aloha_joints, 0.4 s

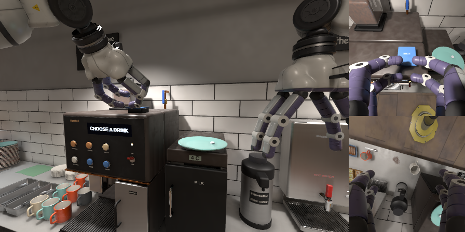R joints -28 141 62 88 135 -107 -45, 565 -356 75, 0 0 -100, 0 100 0, 202, tips 29 -117 235, 29 116 235, -29 116 235, -29 -116 235. L joints 146 33 -105 89 -75 72 -49, 773 183 199, 71 -20 -67, -28 -96 -1, 25, tips 29 26 210, 29 -24 210, -29 -24 210, -29 24 210. Torso joints 553. Camera 163 0 199, 100 1 -10, 1 -100 0
[2.553, 0.582, -1.824, 1.553, -1.301, 1.254, -0.854, 0.12, 0.029, 0.026, 0.210, 0.029, -0.024, 0.210, -0.029, -0.024, 0.210, -0.029, 0.024, 0.210, -0.487, 2.468, 1.090, 1.538, 2.362, -1.869, -0.790, 1.00, 0.029, -0.117, 0.235, 0.029, 0.116, 0.235, -0.029, 0.116, 0.235, -0.029, -0.116, 0.235, 0.553]

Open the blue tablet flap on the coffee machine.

[2.519, 0.552, -1.847, 1.521, -1.322, 1.214, -0.854, 0.13, 0.029, 0.026, 0.211, 0.029, -0.025, 0.211, -0.029, -0.026, 0.211, -0.029, 0.026, 0.211, -0.488, 2.466, 1.090, 1.540, 2.362, -1.867, -0.790, 1.00, 0.029, -0.117, 0.235, 0.029, 0.116, 0.235, -0.029, 0.116, 0.235, -0.029, -0.116, 0.235, 0.554]
